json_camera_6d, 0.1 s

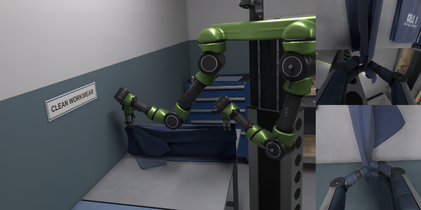R -164 127 1963, 10 93 35, -30 37 -88, 0, tips 0 -7 141, 12 9 144, -12 9 145. L 396 125 1771, 21 78 59, 25 -63 74, 0, tips 0 7 141, 12 -9 145, -12 -9 144. Base. Camera 805, -9 -97 -25
{"right": {"position": [-0.164, 0.127, 1.963], "rotation": [0.948, 0.018, -0.317, -0.301, 0.368, -0.880], "gripper": 0.000, "thumb": [0.000, -0.007, 0.141], "index": [0.012, 0.009, 0.144], "middle": [-0.012, 0.009, 0.145]}, "left": {"position": [0.396, 0.125, 1.771], "rotation": [-0.946, 0.007, 0.325, 0.248, -0.629, 0.737], "gripper": 0.000, "thumb": [0.000, 0.007, 0.141], "index": [0.012, -0.009, 0.145], "middle": [-0.012, -0.009, 0.144]}, "base": [0.000, 0.000, 0.000]}

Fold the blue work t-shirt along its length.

{"right": {"position": [-0.167, 0.145, 1.953], "rotation": [0.947, 0.023, -0.320, -0.304, 0.384, -0.872], "gripper": 0.000, "thumb": [0.000, 0.014, 0.129], "index": [0.012, -0.010, 0.135], "middle": [-0.012, -0.010, 0.134]}, "left": {"position": [0.393, 0.142, 1.762], "rotation": [-0.946, 0.006, 0.325, 0.249, -0.628, 0.737], "gripper": 0.000, "thumb": [0.000, -0.014, 0.128], "index": [0.012, 0.011, 0.135], "middle": [-0.012, 0.011, 0.134]}, "base": [0.000, 0.000, 0.000]}
